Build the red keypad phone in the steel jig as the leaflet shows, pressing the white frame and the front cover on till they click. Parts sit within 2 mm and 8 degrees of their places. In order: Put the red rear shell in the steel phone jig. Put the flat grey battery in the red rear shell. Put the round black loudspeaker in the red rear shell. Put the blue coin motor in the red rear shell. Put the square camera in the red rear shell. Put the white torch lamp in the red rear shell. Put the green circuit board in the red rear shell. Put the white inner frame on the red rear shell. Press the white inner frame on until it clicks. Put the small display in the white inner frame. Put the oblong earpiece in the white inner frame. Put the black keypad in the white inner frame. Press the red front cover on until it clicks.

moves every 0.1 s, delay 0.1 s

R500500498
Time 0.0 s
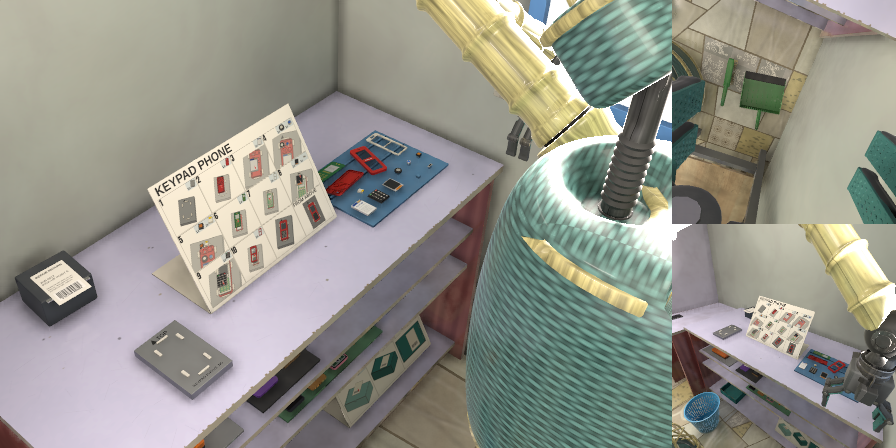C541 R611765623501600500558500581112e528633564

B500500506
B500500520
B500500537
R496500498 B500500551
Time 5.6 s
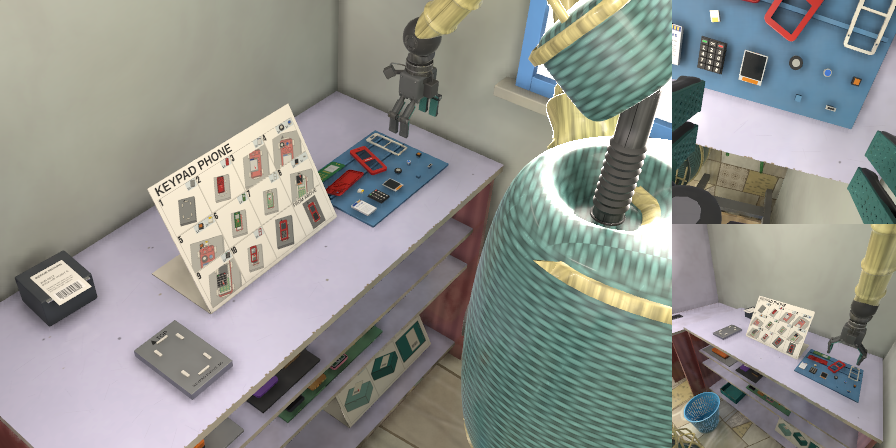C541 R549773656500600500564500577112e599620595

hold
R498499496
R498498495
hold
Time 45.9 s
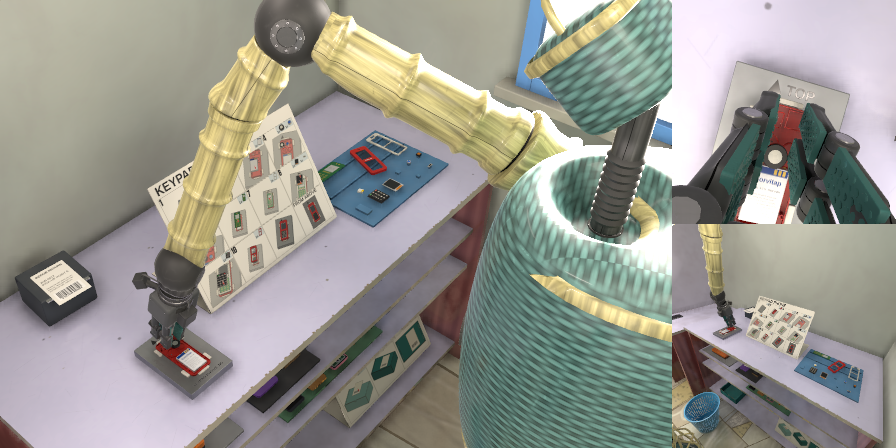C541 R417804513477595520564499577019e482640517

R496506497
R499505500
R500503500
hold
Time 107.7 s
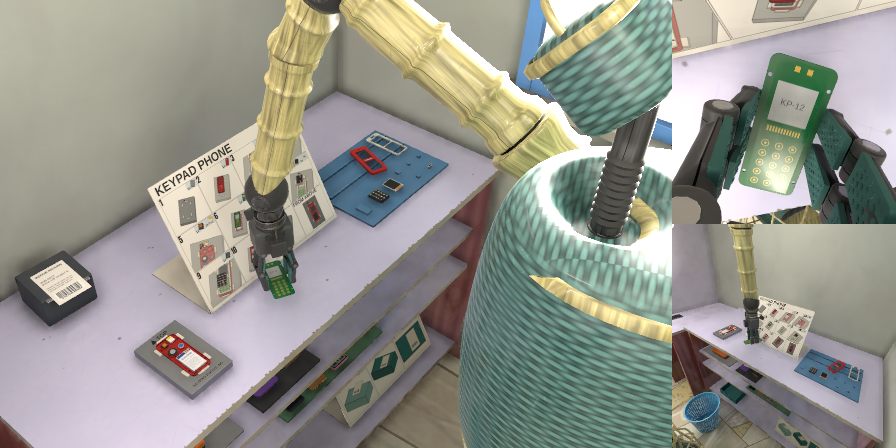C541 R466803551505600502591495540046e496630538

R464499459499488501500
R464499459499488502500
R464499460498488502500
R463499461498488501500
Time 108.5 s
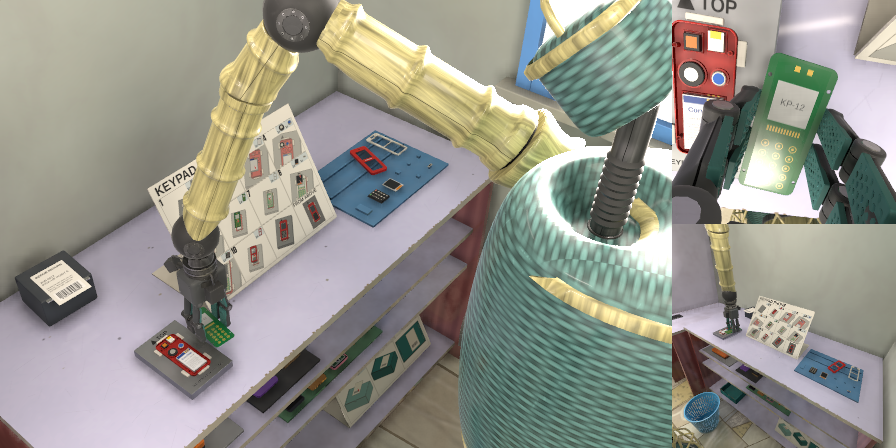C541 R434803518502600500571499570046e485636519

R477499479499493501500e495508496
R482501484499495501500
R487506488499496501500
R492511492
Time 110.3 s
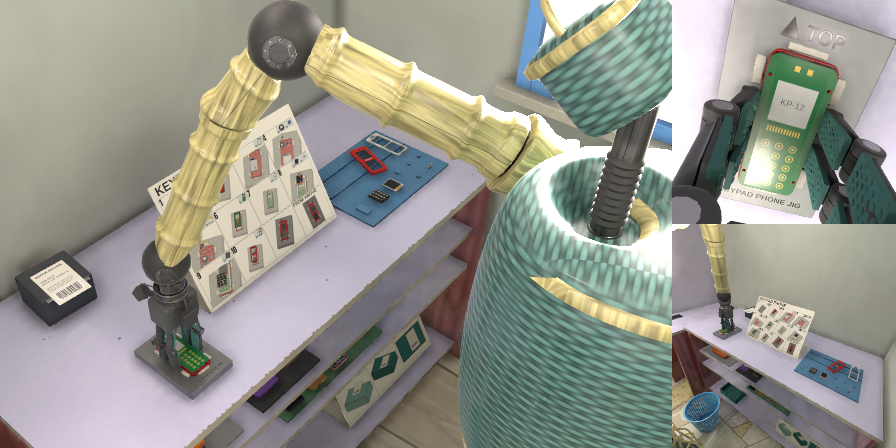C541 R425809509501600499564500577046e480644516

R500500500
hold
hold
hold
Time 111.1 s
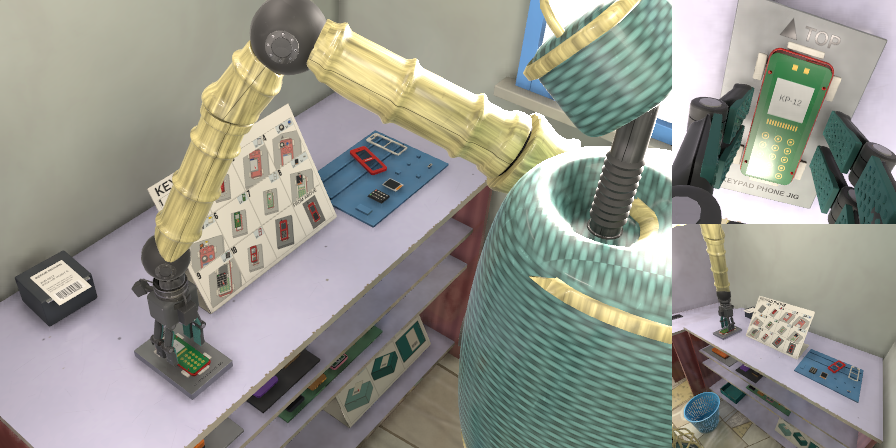C541 R426805510501600499564500577058e482640517

R525491530
R532497540
R535500543
R536500544
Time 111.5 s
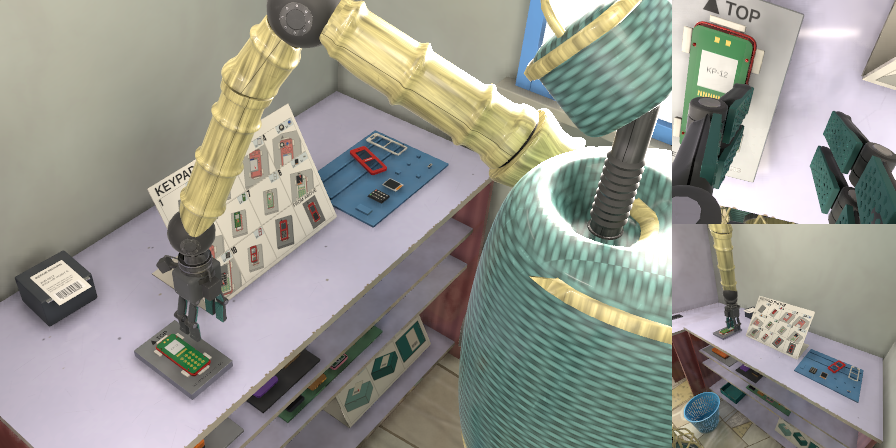C541 R439802526501600499564501577058e489634528

R536500544e518492534
R536500544501500500500e518494533
R536500544
R536500543
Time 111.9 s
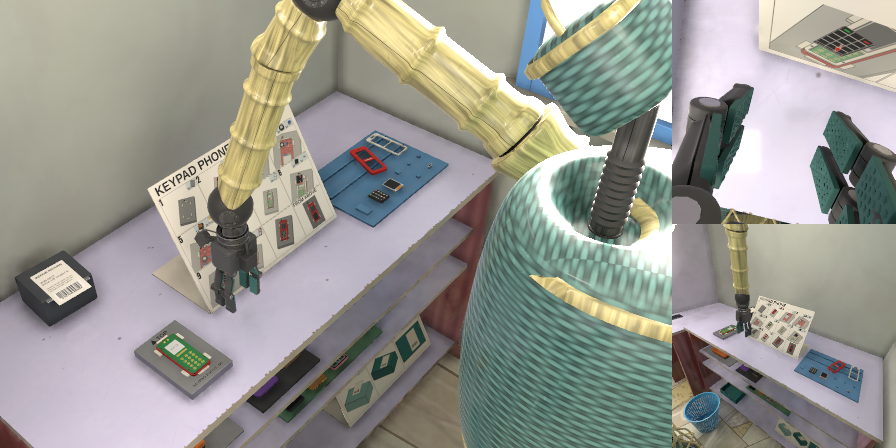C541 R455802545500600499564501577058e497631543

R536500543
R536500544
R536500544
R535500544501500499500
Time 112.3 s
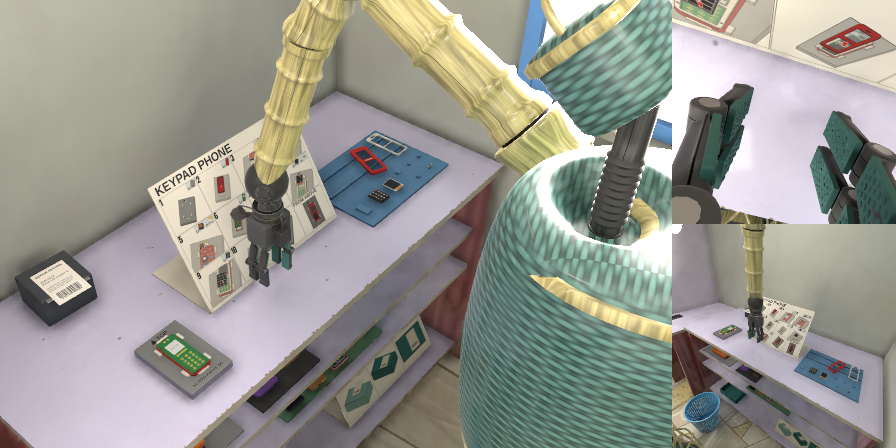C541 R470802564500600499564501577058e508629558

R536501543
R536500543e531500533
R537500543
R537500544
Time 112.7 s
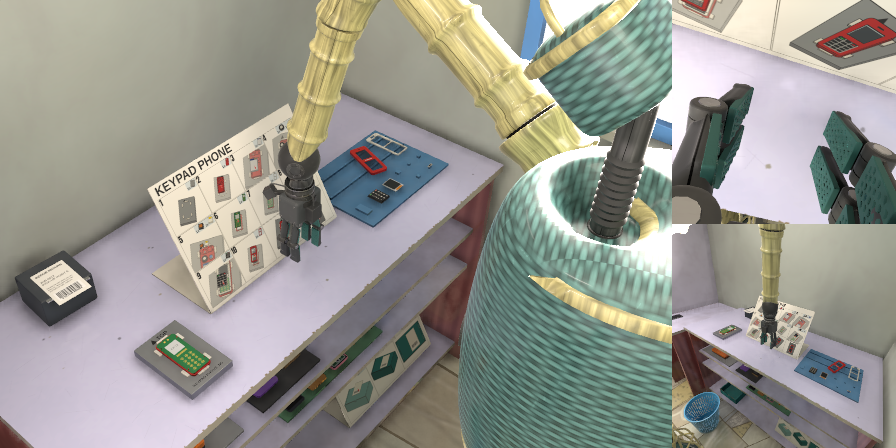C541 R486802583501600499564500577058e522629572

R535500544
R534499544
R535500544
R534500545
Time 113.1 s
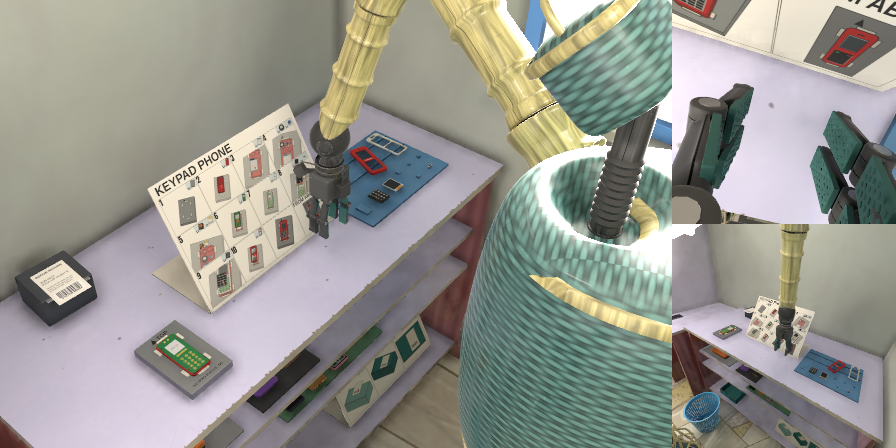C541 R502802602501600499564500577058e539631586

R532500546e540507526
R531500547e542510526
R528500549e542511524
R526499550e539513521
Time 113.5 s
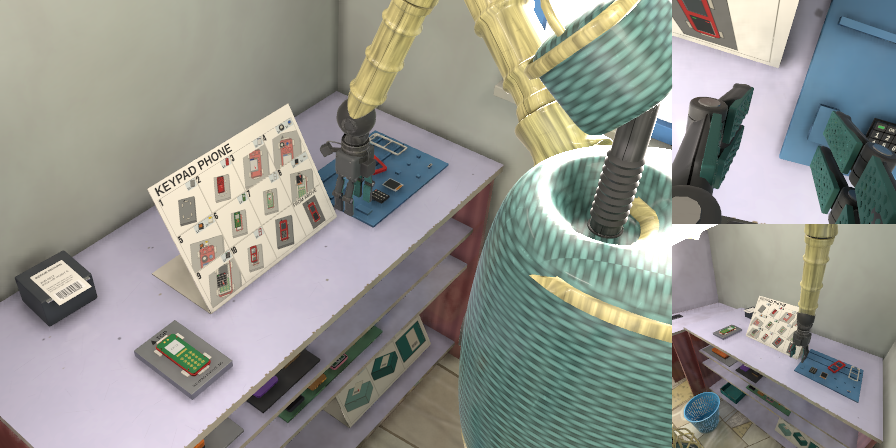C541 R515802623501600499564500577058e558635598

R523499551501500499500e536515519
R519500551e533518518
R516500553e530520517
R515499553e527521515
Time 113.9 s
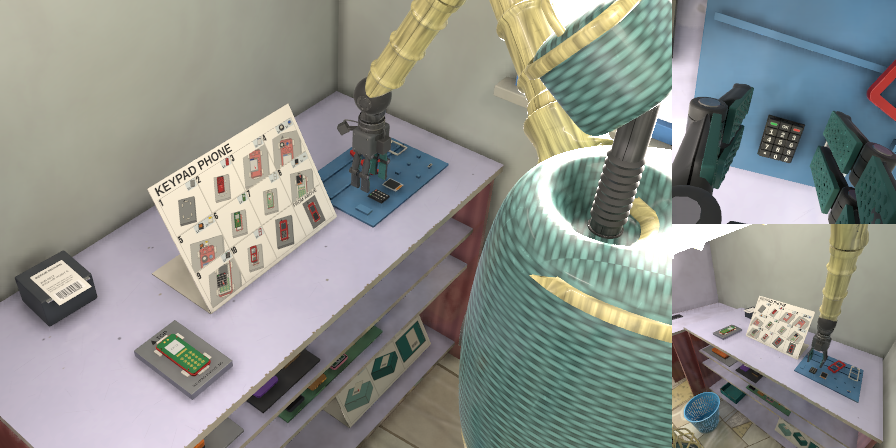C541 R524802646501600499564500577058e574643606

R514499551e523521513
R512499547e518522511
R510499543e514521509
R509498538e512521509
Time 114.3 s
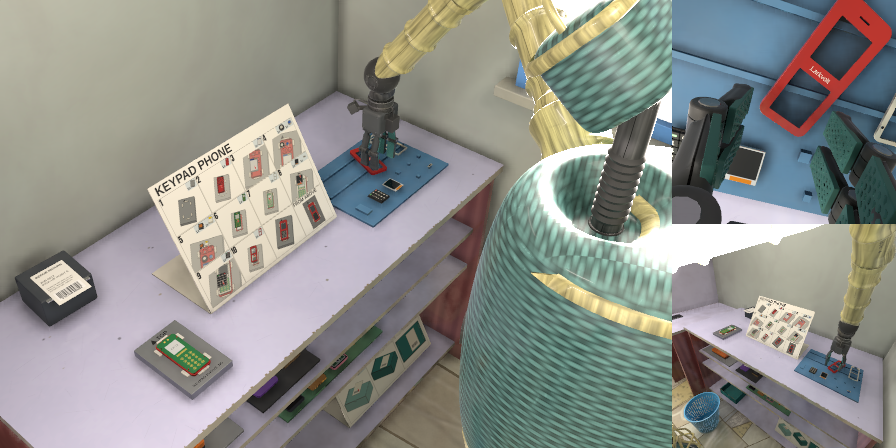C541 R530803668501600499564500577058e583653611

R507497533502500500500e510520508
R507497528
R505496523
R504495519
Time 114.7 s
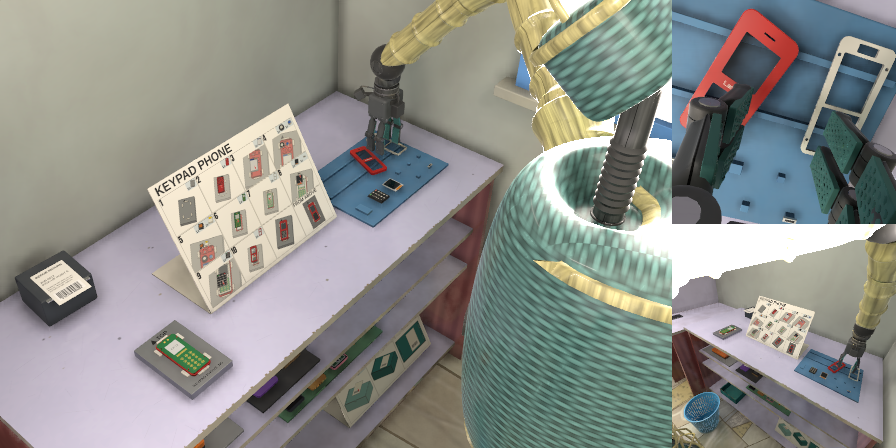C541 R534804683501600499564500577058e586657613

R503494514
R502493510
R499493506
R497493501
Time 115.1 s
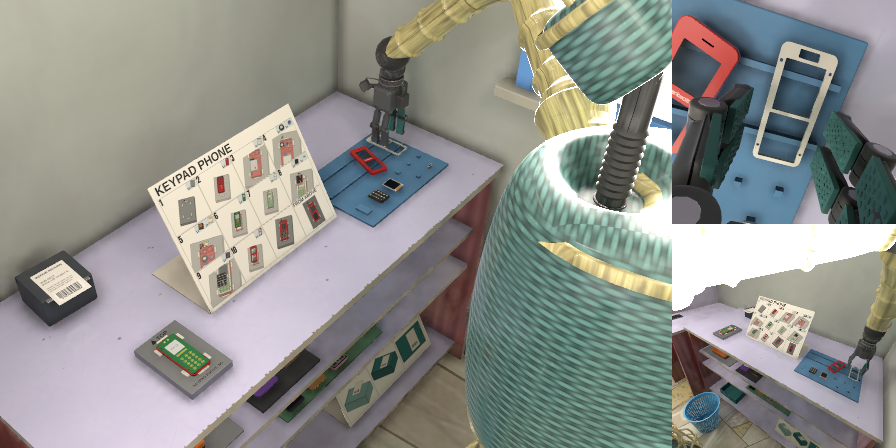C541 R537804693501600499564500577058e587656613

R495497497
R492501494
R486499492
R482493485500499501500
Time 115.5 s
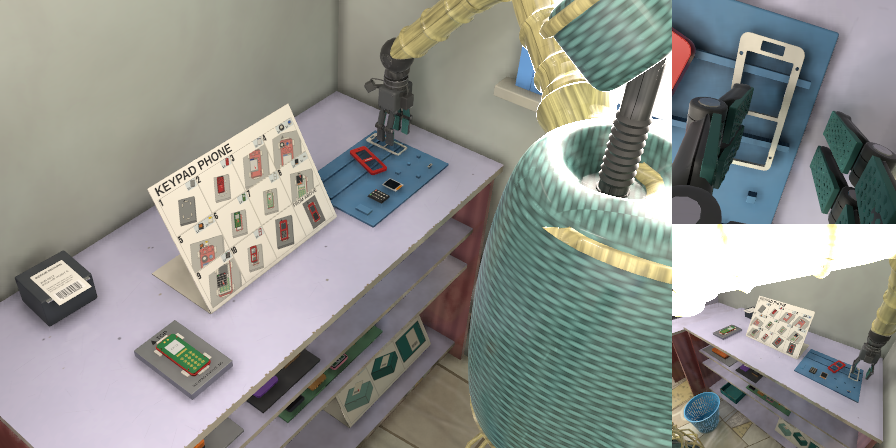C541 R540809698503600501565498576058e586657613

R485489479
hold
hold
hold
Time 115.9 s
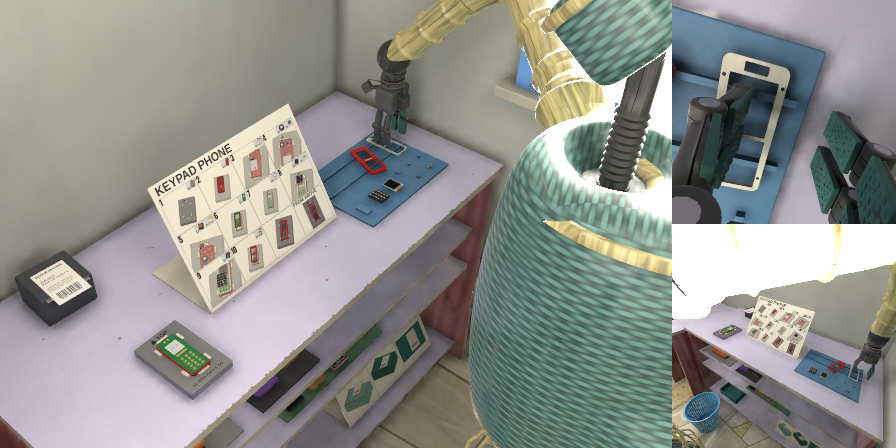C541 R538810701502600503565496576058e584657613

R519499470497500499500e526558516
Re527560517
hold
hold
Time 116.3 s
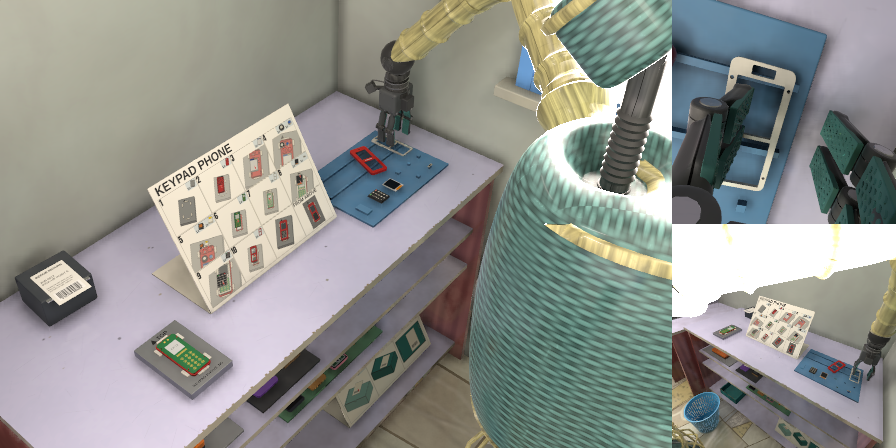C541 R541808698503600504565495576057e586656613

R509504479496499499500
R509504480
R502497478496498501500
R492493480496497502500
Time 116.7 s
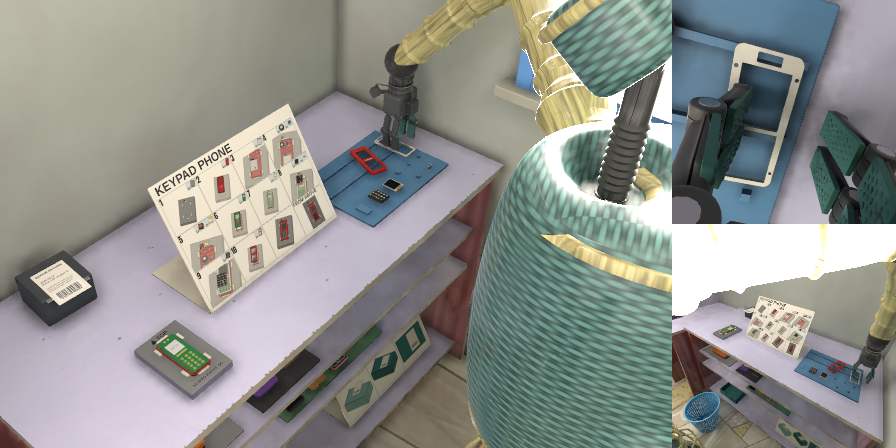C541 R545810694504600501566497575057e589660614

R487493485497497502500
R486494490498498502500
R486495495499499502500e506542510
R489499494498499502500e505543511
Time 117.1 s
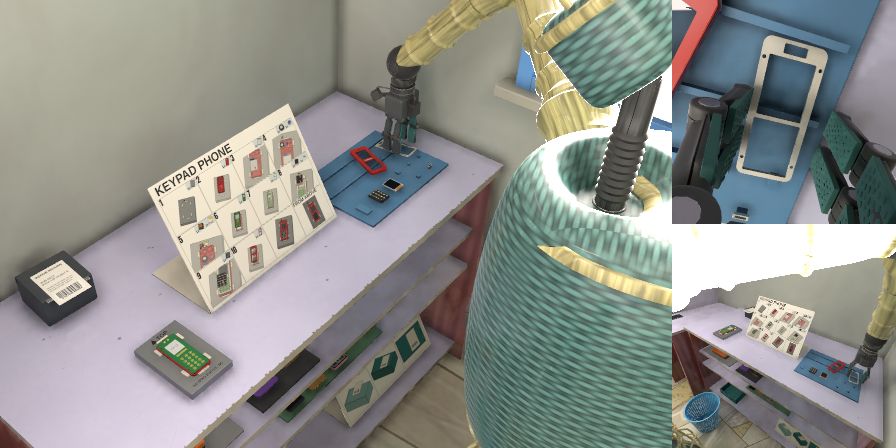C541 R543808689501600498564501577058e592660614

R496505494e501543511
R496504496
hold
hold
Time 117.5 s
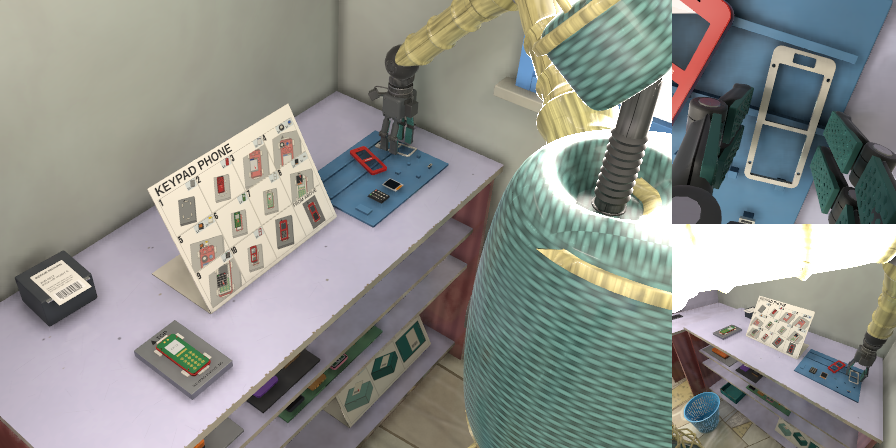C541 R542809688501600496564503577058e593662615

R497495494499499499500
R497489493498498497500
R497482491498498496500
R497479490497498496500
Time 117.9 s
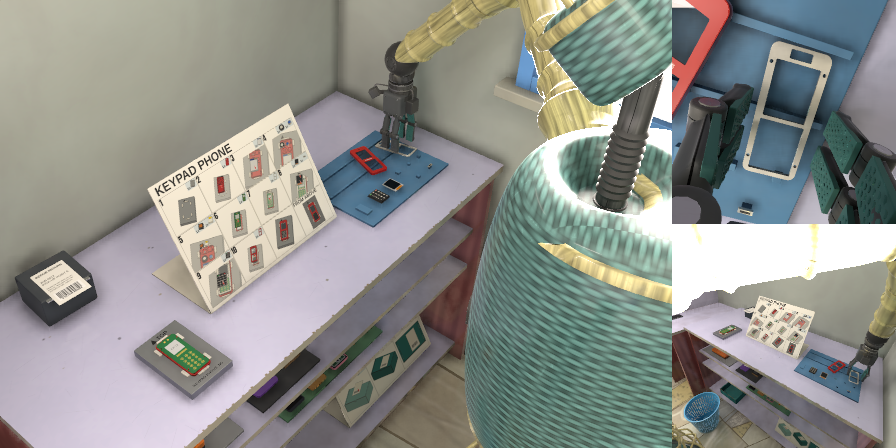C541 R544806688504600493563503578058e593658614

R496476489497498496500
R495476489497498495500
R492478490497498496500
R488480490498498498500
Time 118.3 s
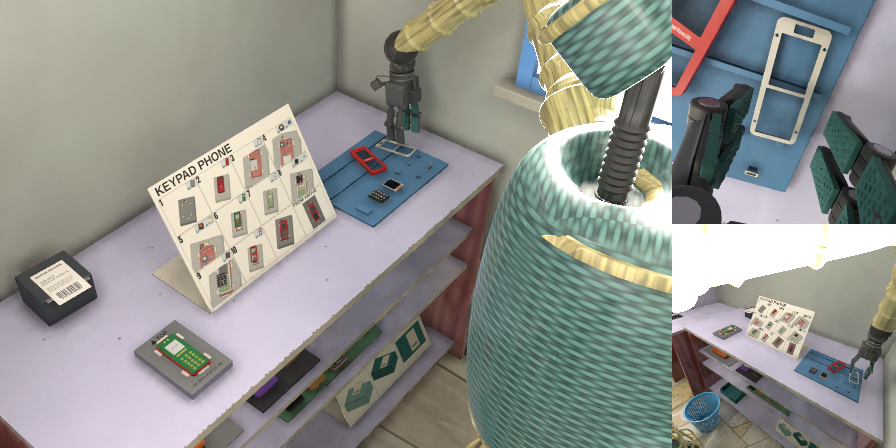C541 R547799688510599489562502578058e592652611

R485485488
hold
hold
hold
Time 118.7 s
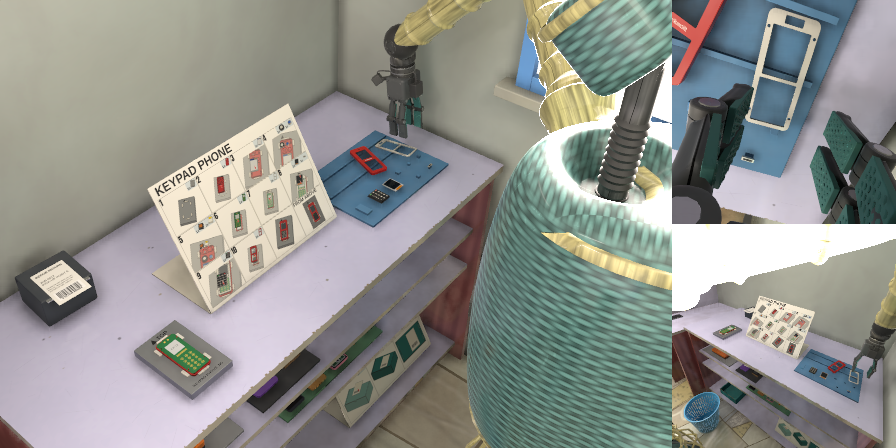C541 R548796689512599489563501578058e591650611

R478493482498497501500
R474493481 B500500499
R473494482498497502500 B500500496
R473493482498496503500 B500500493
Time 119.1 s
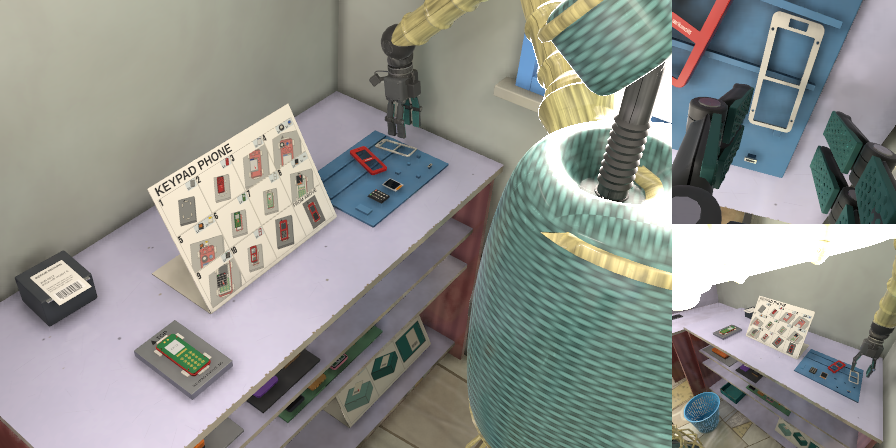C541 R547796688513598488562501578058e590651611

R471491479 B500500490
R468492479498496502500 B500500487
R466495480498495502500 B500500485
R465499481498495501500 B500500483
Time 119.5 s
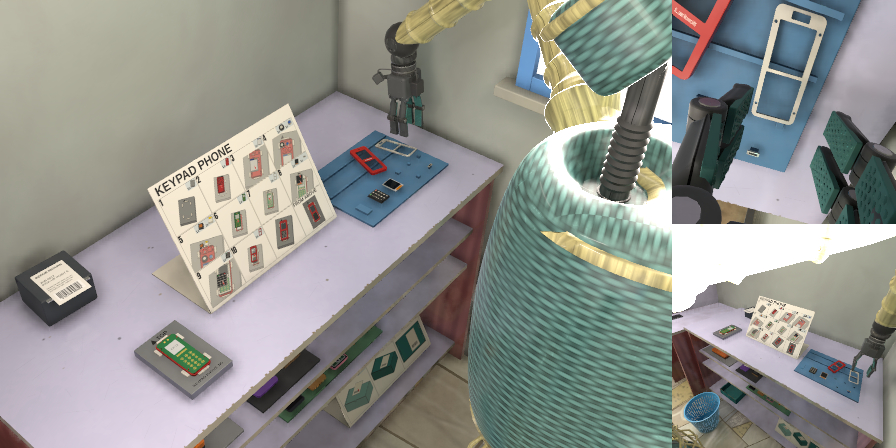C541 R548795687511599488562503578058e593650610

R465500482499496500500 B500500481
R464502484499496500500 B500500479
R463504486499496500500 B500500478
R501504489499499499500 B499500507
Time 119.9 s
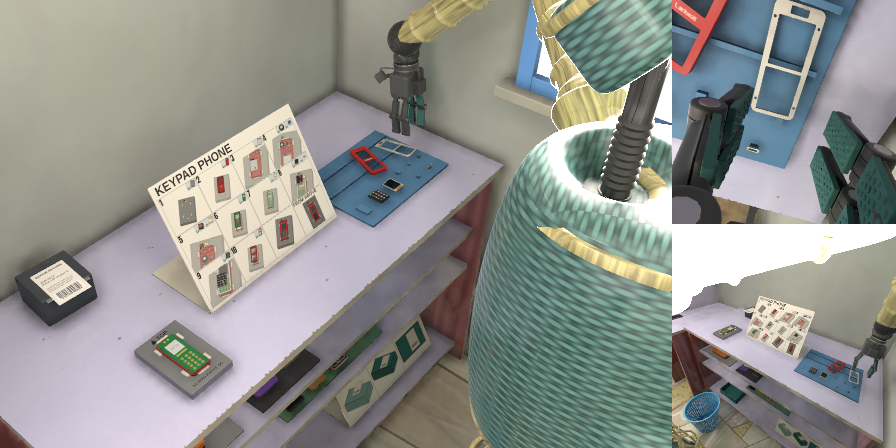C541 R550796689511599487564503577058e594650610

R503498483499499500500
R475490472498497501500
R466488467
R478488466497496502500
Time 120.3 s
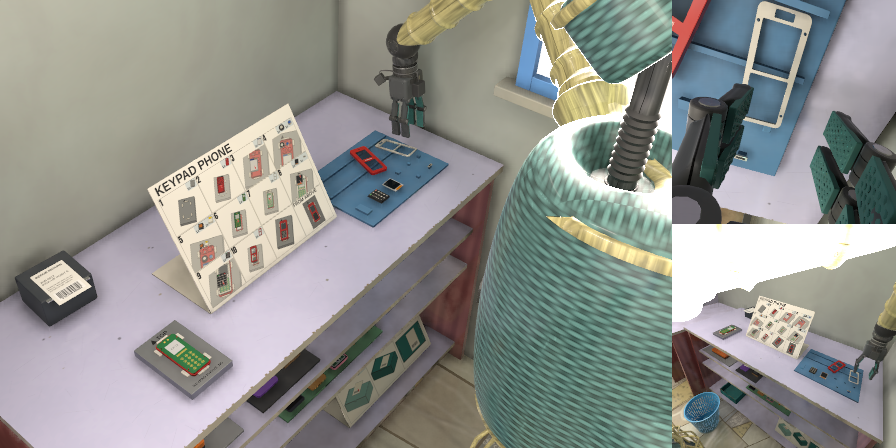C541 R546796689513598489562501578058e588649609

R491491468496497503500
R494495471495498503500
R490499476
hold
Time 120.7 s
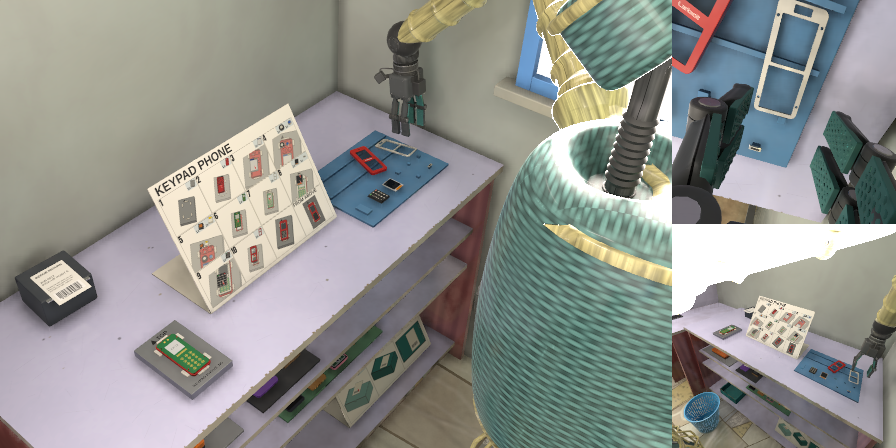C541 R550795687511599487563503578058e593647609

R483497476
R484497475 B500500501
hold
hold
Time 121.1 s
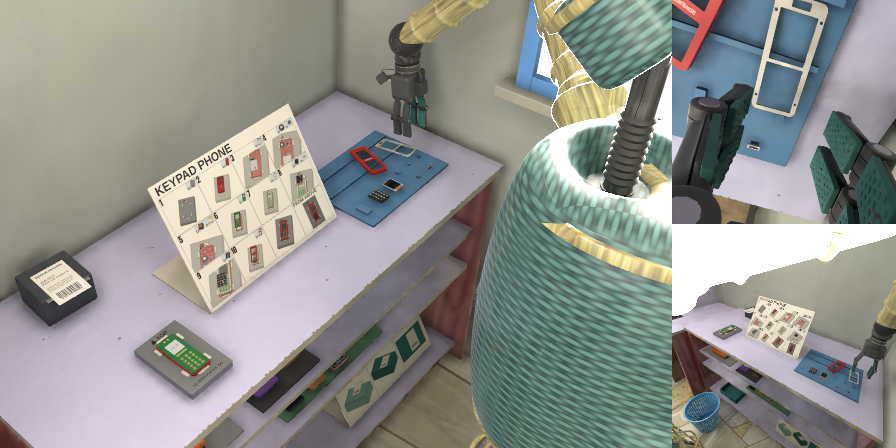C541 R550795686511599487563503578058e593648609

R483498478
R485497478
R484496478
hold
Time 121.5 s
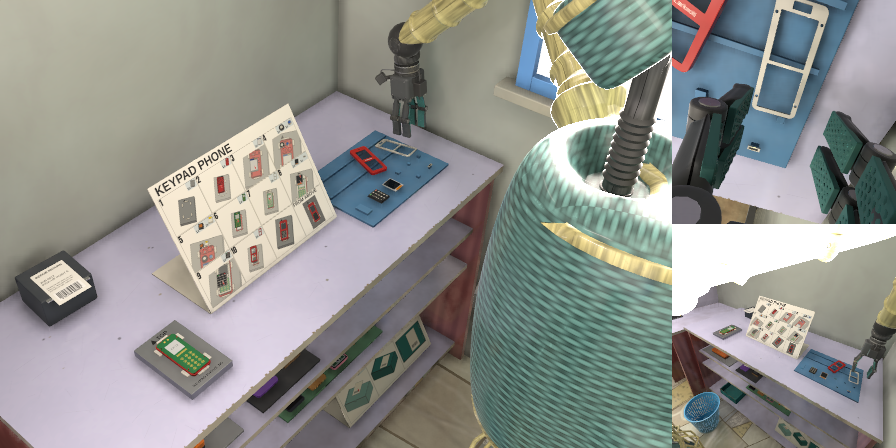C541 R550795686511599487563503578058e593648609

R483498479
R488498479 B500500504
R489498479 B500500508
R486497479 B500500499
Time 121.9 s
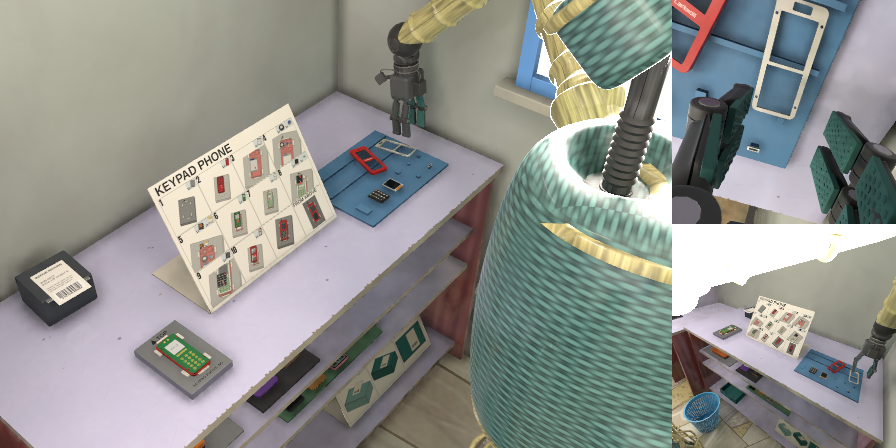C541 R549795686511599487562503578058e592648609

R486498480498498501500
R490499481
B500500501
R482496477
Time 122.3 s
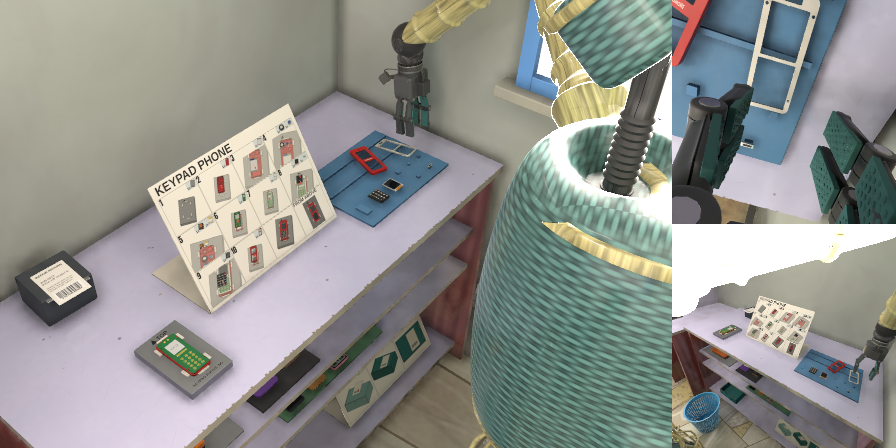C541 R552795688511599487563503577058e594647609

R479496477
hold
hold
R484499479
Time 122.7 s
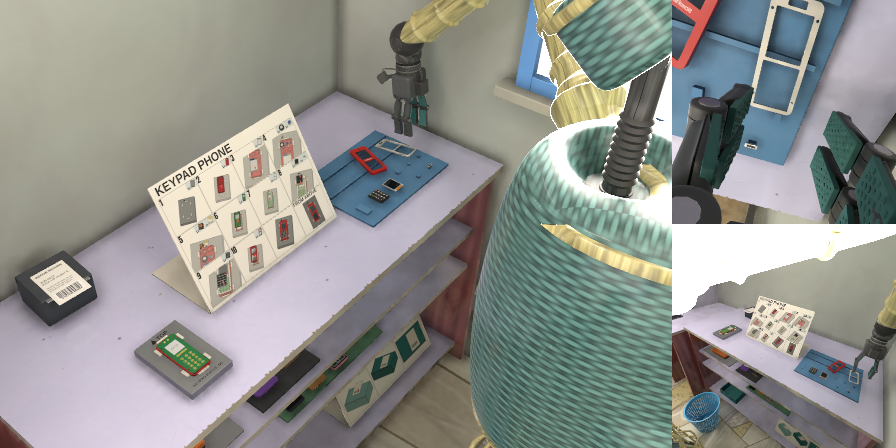C541 R551794687511599487563503578058e593647609

hold
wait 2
R484499480
hold
hold
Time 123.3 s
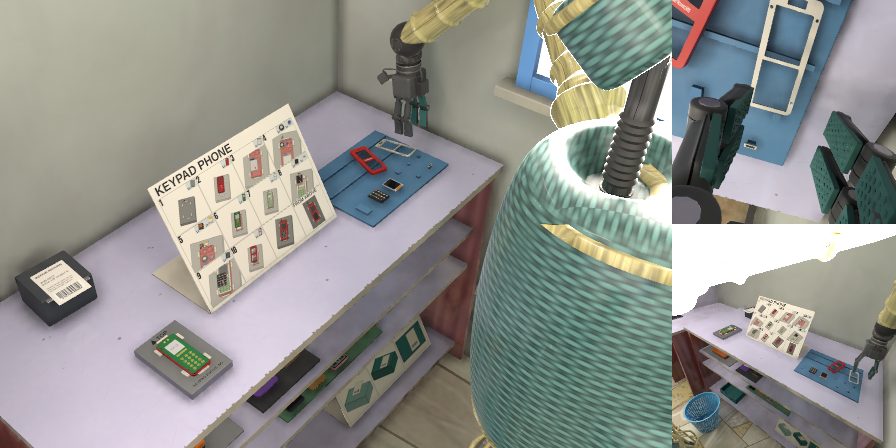C541 R551795687511599487563503578058e593648609

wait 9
R483500474498497501500
R481502467498496500500
R479504460499495500500
R476502456499494500500
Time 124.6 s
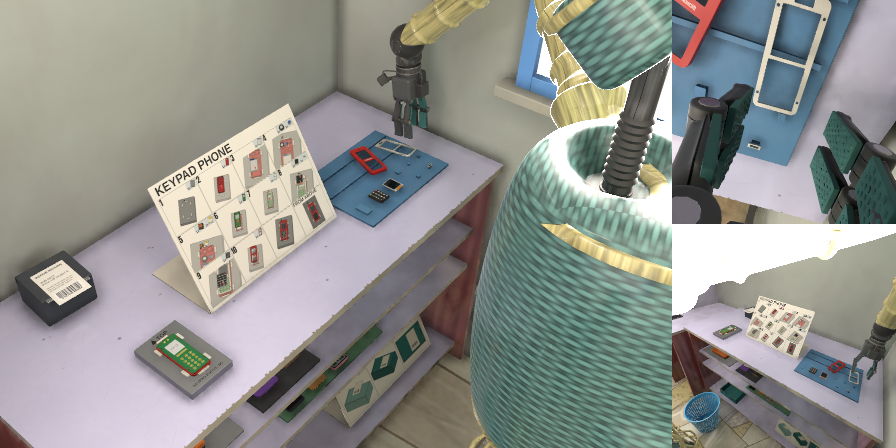C541 R550795684511599488562502578058e592644608

R476501456499494500500
R477503458500495500500e502539516
R477502462500495500500e505540517
R479501465500496500500e507539518
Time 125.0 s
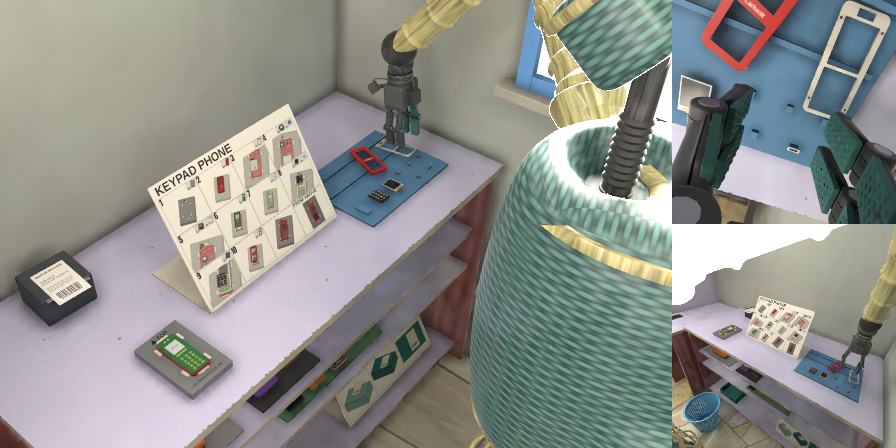C541 R543793670511599491557501582058e587638604

R480500467500496501500
R481500469501496501500
R481501469501496501500
R481501469501496501500
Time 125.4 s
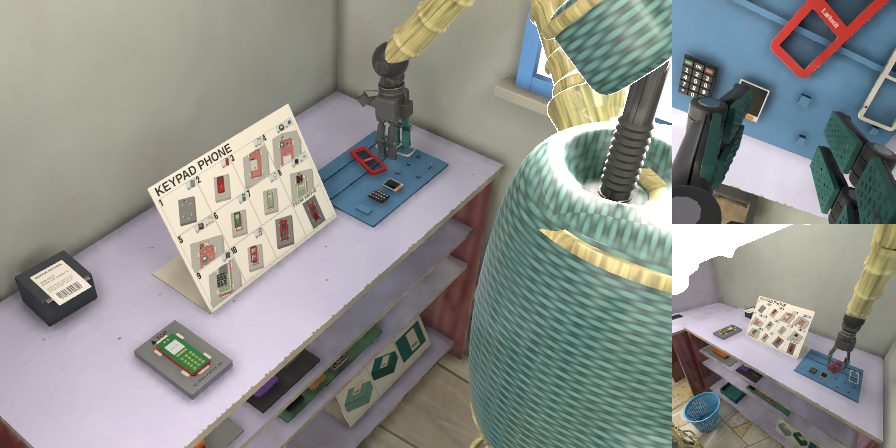C541 R537792656510599493553500585058e582633601

R482500469500495501500
R483500470500496501500e511527516
R484501471500496501500e511524515
R485502474500496501500e508520513
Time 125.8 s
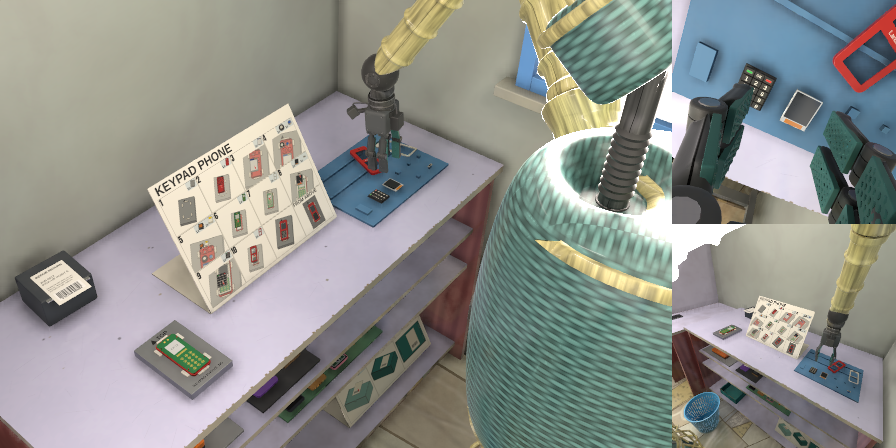C541 R529791641510599495548499588058e576630598

R489502481500497501500e508518512
R494503488500498501500
R499504497
hold
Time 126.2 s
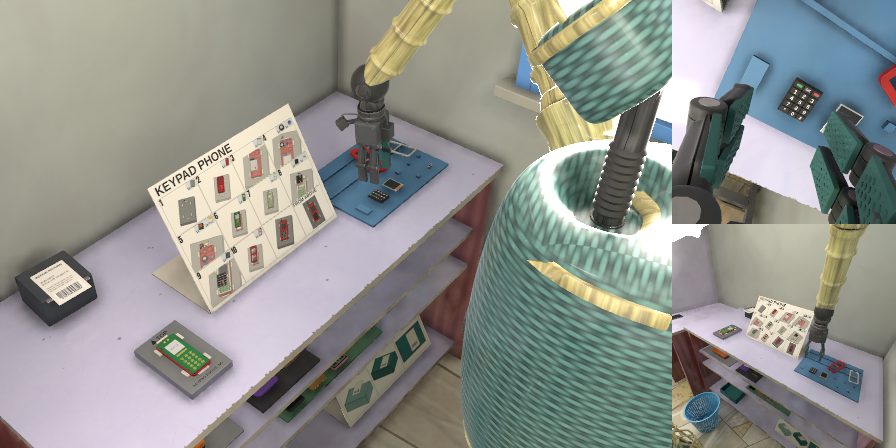C541 R524790631510600498544498590058e575631599

hold
hold
R501500501 B500500499
B500500489
